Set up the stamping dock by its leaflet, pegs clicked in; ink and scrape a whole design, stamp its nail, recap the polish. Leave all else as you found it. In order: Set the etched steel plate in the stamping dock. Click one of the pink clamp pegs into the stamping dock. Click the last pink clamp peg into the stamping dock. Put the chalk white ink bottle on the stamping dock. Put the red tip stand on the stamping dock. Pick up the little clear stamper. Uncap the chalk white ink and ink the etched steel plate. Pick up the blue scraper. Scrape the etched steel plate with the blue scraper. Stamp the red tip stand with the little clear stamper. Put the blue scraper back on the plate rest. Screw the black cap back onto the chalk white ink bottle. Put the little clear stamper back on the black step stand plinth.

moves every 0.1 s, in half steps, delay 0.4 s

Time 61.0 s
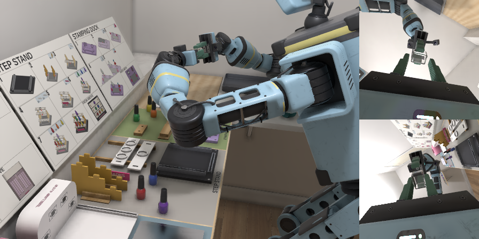C523 R524583604454502411523597491029e618611672 L519584598547500588415525546051e514601478

R538564566581474488500 L512534489510540574500
R538562566584474486500 L512536487510540576500e486470533
R538560566584472486500 L510538486510540576500e487466527
R535562563579474487500 L510538486508542576500
R527570554575480488500 L508538488509544574500
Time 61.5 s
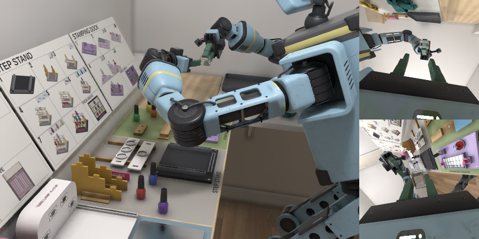C523 R534597621474558423527581551029e619593679 L519590590563521575427483566051e512599480

R519578539567486487500 L506538487506550569500
R510580522554492489500 L507538485501556563500
R503570511540496492500e478500489 L505536485500560561500
R503550505526498496500 L505536485498562560500
R501526503513500498500 L502536486498562560500e496468532
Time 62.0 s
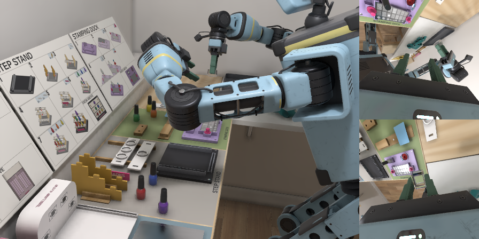C523 R543616637495597478519523596029e613582678 L521601586561561551489443581051e510591488

R500510500504500499500 L499534489500560561500e497468522
L497542489497560558495
L495556488493556550500
L496566492491552543495
L494572494489546536500
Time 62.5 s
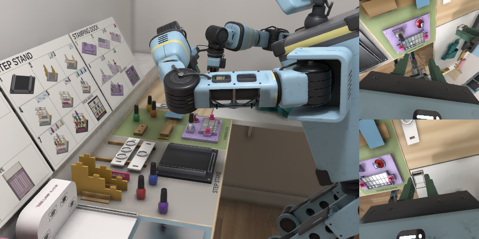C523 R543627639500600500518500598029e610583676 L522610582541588523558456568051e509585496

L495564496489534528495
L497546497492522519500
L498524499495512511500
L498508499
hold
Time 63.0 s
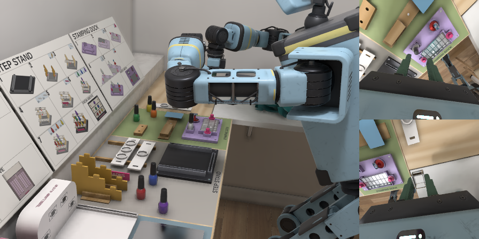C523 R543627639500600500518500598029e609583676 L520628580505600502596495528036e509584503

L500500500500500500500
hold
L500504500
L500510500
L500520500
L498530499502500501500
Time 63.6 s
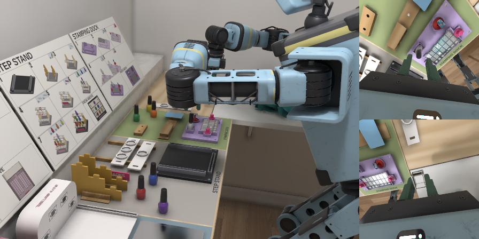C523 R543627639500600500518500598029e609583676 L520631580500600500597500523036e509585504

L499534497
L501536498
R500500500500500500504 L502530501
L500522500
L500512500500500500464
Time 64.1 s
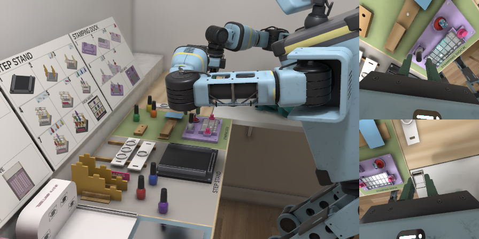C523 R543627639500600500518500598029e609583676 L519637579499600500597500523036e510587503

hold
hold
hold
hold
hold
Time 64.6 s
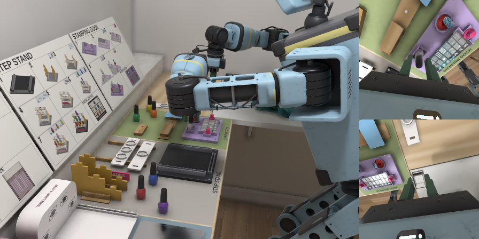C523 R543627639500600500518500598029e609583676 L519643579499600500597500523019e510590503

L500498500501476498500
L500498500501432498500
L500500500501400498500
L500500500501392498500
L500500500499392497500
L500500500499390497500
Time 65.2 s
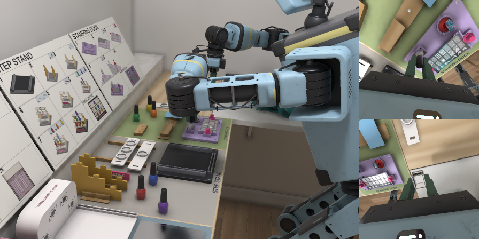C523 R543627639500600500518500598029e609583676 L519642579500600501593500537017e510591503

L500500500500390500500
L500500500500392500500
L500500500501392498500
L500500500501390498500
L500500500501390498500
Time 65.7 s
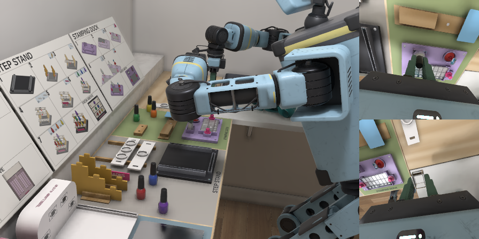C523 R543627639500600500518500598029e609583676 L520642579500600500516500599017e511594503

L500500500501392498500
L500500500501392498500
L500500500501390498500
L500500500500390500500
L500500500498392499500
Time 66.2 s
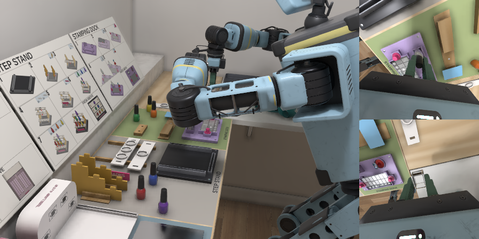C523 R543627639500600500518500598029e609583676 L519642579500600500423500563017e512598503

L500498500501392498500
L500498500501390498500
L500500500501390498500
L500500500501392498500
L500500500501392498500
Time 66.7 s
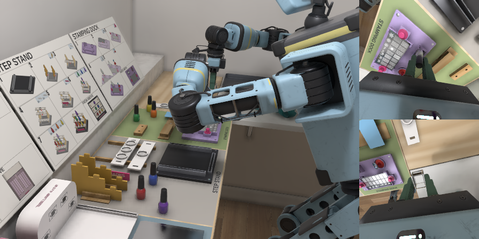C523 R543627639500600500518500598029e609583676 L519642579500600500410500456017e514604504

L500500500498390499500
L500500500498416499510
L500500500500460500500
hold
hold
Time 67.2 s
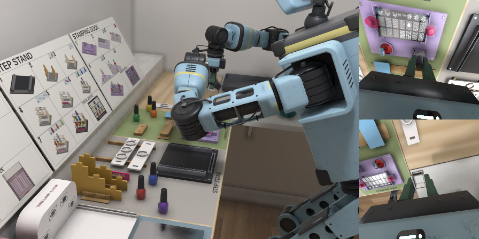C523 R543627639500600500518500598029e609583676 L519642579500600501483501401017e516609505

hold
hold
hold
hold
hold
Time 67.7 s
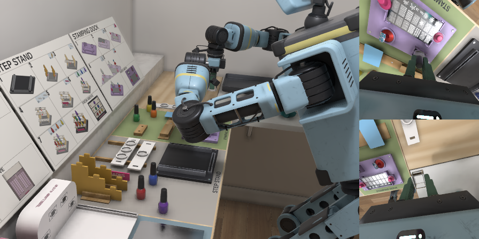C523 R543627639500600500518500598029e609583676 L519642579500600500511500401024e517611506

hold
L501500503500546500500e476450488
L501500503500594500500e462410482
L498498499499608502500
L499500497500608500500e488466492
L500500500500608500500
L498498499501608503500
L500498500502610501500
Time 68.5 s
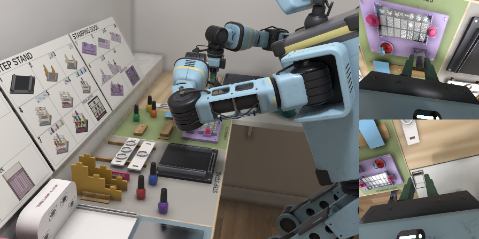C523 R543627639500600500518500598029e609583676 L519642580500600500466500406027e513601504

L501500498500610500500
L500500500499608502500
L500500500499608502500
L502500501499610502500
L500500500499610502500
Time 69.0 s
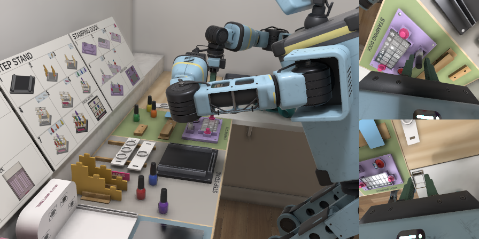C523 R543627639500600500518500598029e609583676 L519642579500600501400500492027e511594503

L500500500500608500500
L500500500500608500500
L500500500499610502500
L500500500499610502500
L500500500500608500500
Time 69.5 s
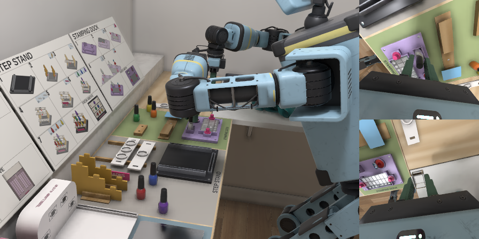C523 R543627639500600500518500598029e609583676 L520642579500600500443500582027e510591503

L500500500500608500500
L500500500499608502500
L500500500499610502500
L500500500500610500500
L500500500500600500473e498486499
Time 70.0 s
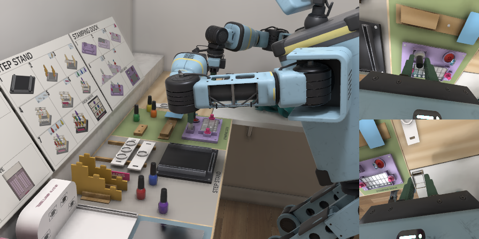C523 R543627639500600500518500598029e609583676 L519642579500600500542500591027e510588503

L500500500500562500500
L499498502500522500500
L500500500
L500500500500492500500
L500500500500452500500
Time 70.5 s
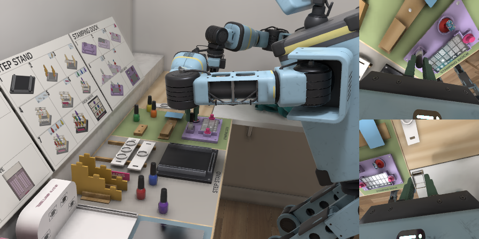C523 R543627639500600500518500598029e609583676 L519642579500600500597500524017e509585503

L500500500500412500500
L500500500500396500500
L498498499500392500500
L498498499501390498500
L500500500501390498500
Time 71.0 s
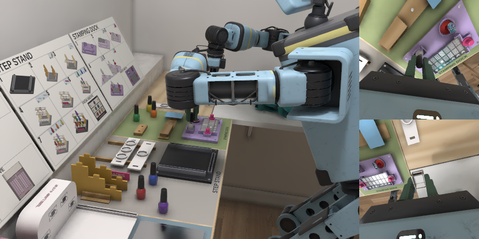C523 R543627639500600500518500598029e609583676 L520642580500600500584500555017e509586503

L500500500500390500500
L500500500500392500500
L500500500501392498500
L500500500501392498500e502504501
L500500500501392498500
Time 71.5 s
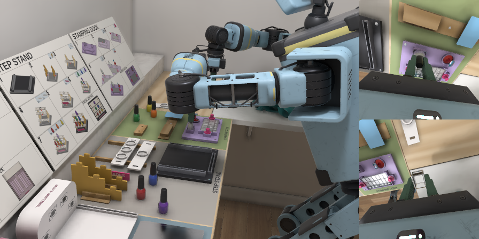C523 R543627639500600500518500598029e609583676 L520642579500600500505500600017e510589503

L500500500501390498500
L500500500499390497500
L500498500499392497500
L500498500500392500500
L502500501500390500500
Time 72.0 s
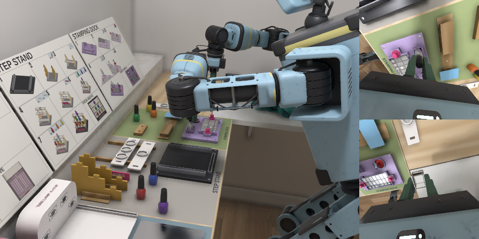C523 R543627639500600500518500598029e609583676 L519642579500600501411500546017e510592503

L502500501501390498500
L500500500501392498500
L501500498501392498500
L500498500501390498500e502510501
L500500500499390497500
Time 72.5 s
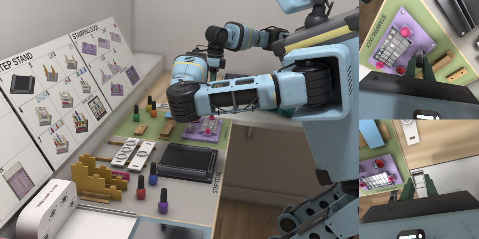C523 R543627639500600500518500598029e609583676 L519642580500600501416500446017e511596503

L500500500499398497500
L500500500500438500500
L500500500500480500500
hold
L500500500500500500500
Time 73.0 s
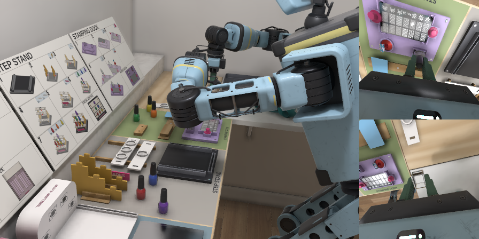C523 R543627639500600500518500598029e609583676 L519641579500600500502500400017e512599504

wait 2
L500496500
L500490500500502500500
L500484500500512500500e494476500
L500480500500526500500e490462499
L500482500500550500500e492468500
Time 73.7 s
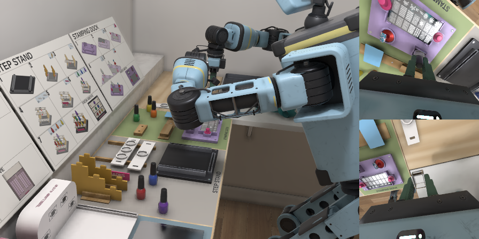C523 R543627639500600500518500598029e609583676 L519641579500600500511500401017e513600504

L500490500500574500500e494480498
L500492500500588500500
L500492500499592502500
L500492500499594502500
L500492500500596500500
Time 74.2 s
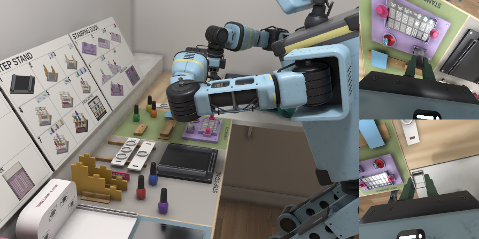C523 R543627639500600500518500598029e609583676 L520637580500600500489500401017e511594504

L500492500500596500500
L500492500502594501500
L500492500502594501500
L501492498499596502500
L500492500499596502500
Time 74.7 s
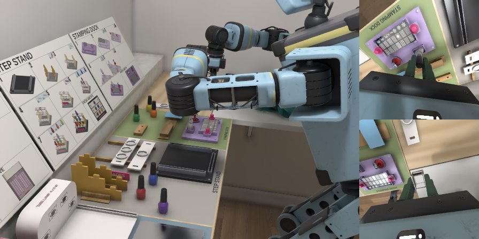C523 R543627639500600500518500598029e609583676 L519635580500600500412500453017e510589504

L500492500499596502500
L500492500500596500500
L500492500500596500500
L500492500500594500500
L500492500499594502500
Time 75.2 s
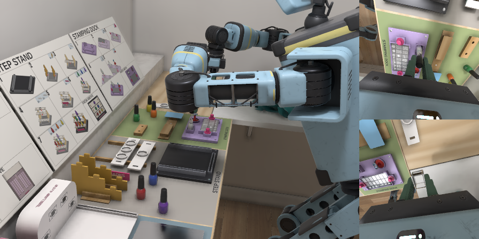C523 R543627639500600500518500598029e609583676 L520633579500600500406500533017e510587503

L500494500499590502500
L500494500500582500500
L500496500500560500500
L500496500500538500500
L500498500500518500500
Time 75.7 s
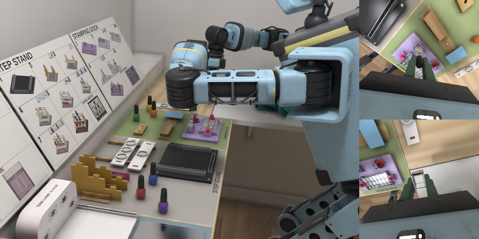C523 R543627639500600500518500598029e609583676 L519631579500600500468500595017e509584503

hold
hold
L513500506500500500500
L527502513500502500500
L545508522e504498528
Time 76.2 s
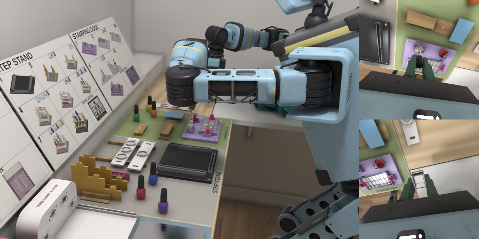C523 R543627639500600500518500598029e609583676 L519630579500600500517500599017e509583503

L558514528500502500500
L558528528
L549540524
L535540517
L522534511
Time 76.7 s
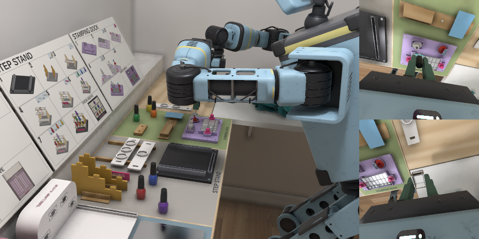C523 R543627639500600500518500598029e609583676 L527631583500600500518500598017e510583510

L511522505
L504512501
hold
hold
hold
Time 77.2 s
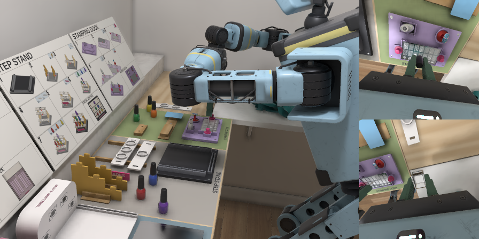C523 R543627639500600500518500598029e609583676 L537640588500600500519500598017e512588515

L502500501
L511500499
L518502497
L518502495
L515502500
L510502509
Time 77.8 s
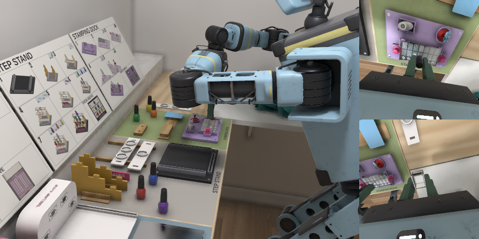C523 R543627639500600500518500598029e609583676 L538641588500600500519500598017e512589515

L500502513
L487502509
R500500500 L479502506
L475502505
L481502500
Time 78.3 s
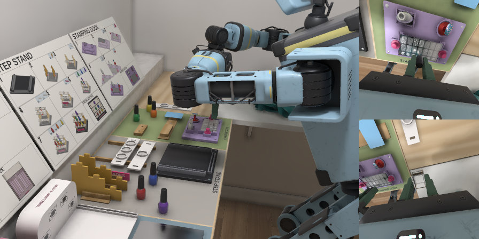C523 R543627639500600500518500598029e609583676 L541641589500600500519500598017e513589517

L490500493
L496500492
L499500496
hold
hold
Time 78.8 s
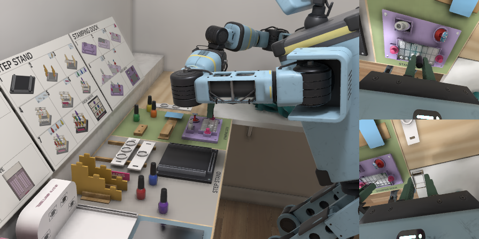C523 R543627639500600500518500598029e609583676 L537641589500600500519500598017e513589516

L496490499
L489478495499500502500
L480462490501500504500
L472450483500500506500
L456454474498500506500
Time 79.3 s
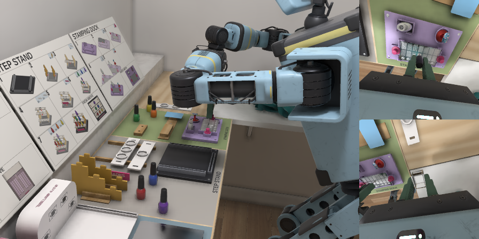C523 R543627639500600500518500598028e609583676 L537641589500600500519500598017e512589516

L441468467
L441488469
L451508474
L473530485
L493544496499500502500
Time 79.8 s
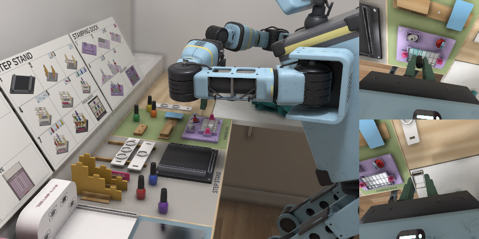C523 R543627639500600500518500598028e609583676 L528630584496600500519501598017e510583511

L500544500
L501538503
L500526500
L500514500
L500508500
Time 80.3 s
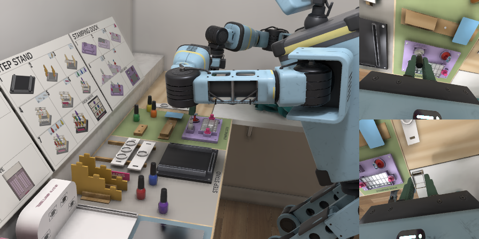C523 R543627639500600500518500598028e609583676 L520636579495600499519501598017e509585504

L500502500500500500510
hold
hold
hold
L500498500
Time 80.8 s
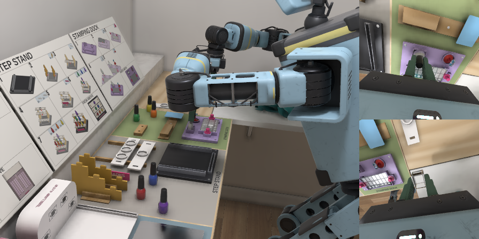C523 R543627639500600500518500598028e609583676 L520641579495600499519501598023e510588504

L500486500
L499474504502500501540
L490462518503500505540
L481458536503500511537
L465476565502500520500
L452500588504500526500
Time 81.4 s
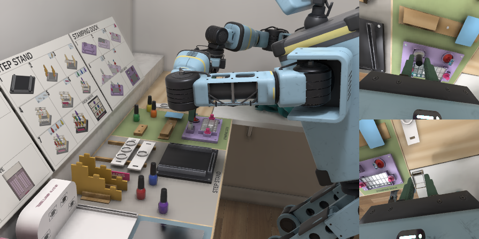C523 R543627639500600500518500598028e609583676 L520638580495600500519501598035e509586504

L448518595507500531500
L448528593507500531500
L454540582506500527500
L462550568506500523500
L475544547505500516500
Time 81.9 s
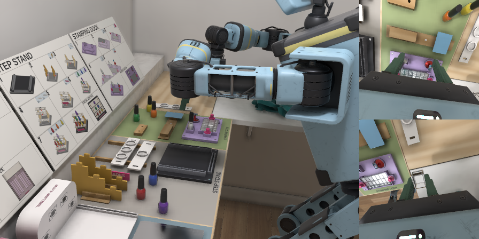C523 R543627639500600500518500598028e609583676 L509635598476597504519501598072e513582520

L485530529503500509500
L492514512503500505500
L499506504
hold
hold
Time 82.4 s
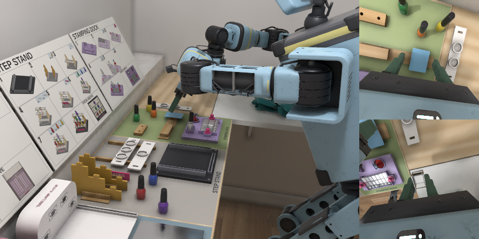C523 R543627639500600500518500598028e609583676 L501645614459591507518500598072e520586534

L500506500
L500510500
L498516499
L498522499
L500526500
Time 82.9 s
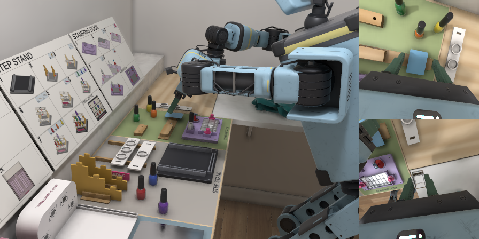C523 R543627639500600500518500598028e609583676 L500646615458590508518500598072e520587534

L500524500500498500500
L500518500
L500512500500500500460
L500506500500500500460
L500502500500500500460
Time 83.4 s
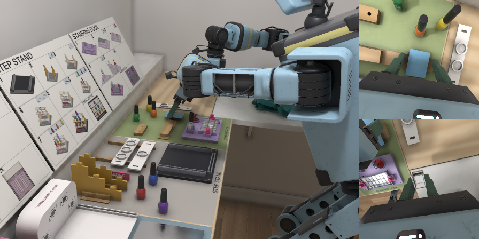C523 R543627639500600500518500598028e609583676 L500651615458591508518500598072e521589534

L500500500500500500460
L500498500500500500490
L503488499499500497490
L505474497499500496490
L508454494499500491500
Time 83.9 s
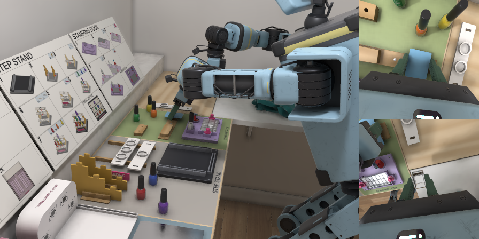C523 R543627639500600500518500598028e609583676 L500654615458591507517500598053e521591535

L519442487497500484500
L551450465494500465500
L584468444489500446500
L599484432487500440500
L603498431488500438500
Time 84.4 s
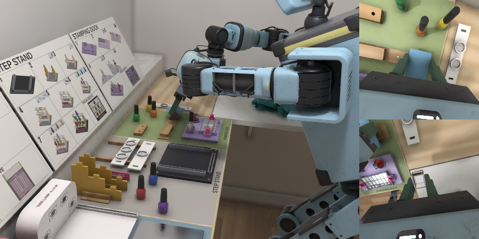C523 R543627639500600500518500598028e609583676 L503644613465593506517500598053e519586533

L597510436488500438500
L587516443487502441500
L566518456490502453500
L547518469492500464500
L531516480495500475500
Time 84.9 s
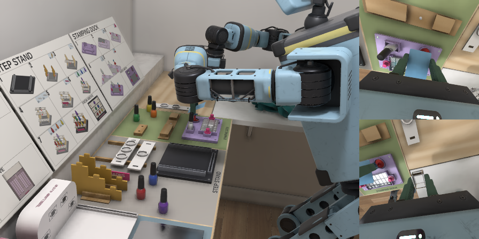C523 R543627639500600500518500598028e609583676 L525640598512599498518500598053e515588524

L520512489497500484500
hold
L503502499499500497500
hold
hold
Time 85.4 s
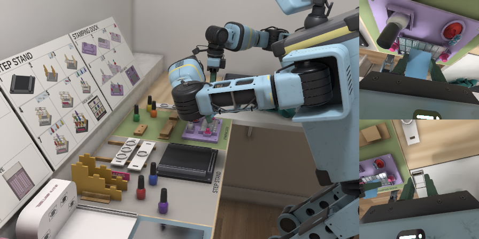C523 R543627639500600500518500598028e609583676 L540644589545589491519501598053e515599517

L500502500
L500506500
L502508501501498498500
L502508501
L500508500
L502510501
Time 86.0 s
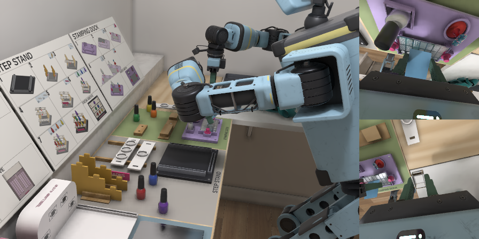C523 R543627639500600500518500598028e609583676 L540645588547587490519501598053e516600517

L504506499
L507506498
L509506499
L509506499
L511506497
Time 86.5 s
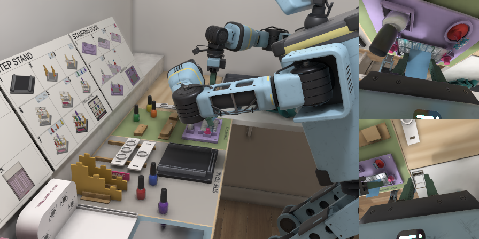C523 R543627639500600500518500598028e609583676 L540647588548587491518501598053e516601517

L511506497
L511506497
L509506497
L509506499
L509506499
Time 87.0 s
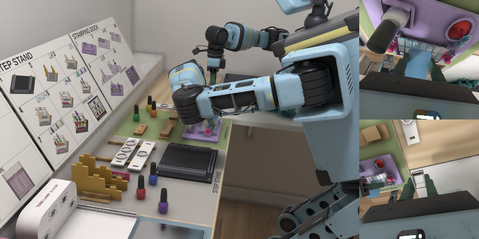C523 R543627639500600500518500598028e609583676 L542647588548587491518500598053e516602516

L511506497
L511506497
L509506497
L509506497
L509506499
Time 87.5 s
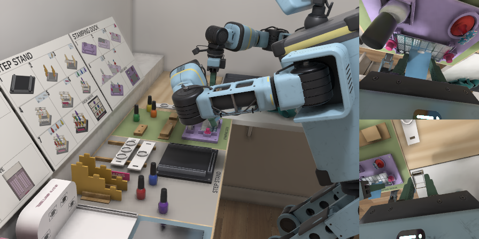C523 R543627639500600500518500598028e609583676 L544647588548587491518500598053e516602516

L509506499
L511506497
L511506497
L511506497
L511504497
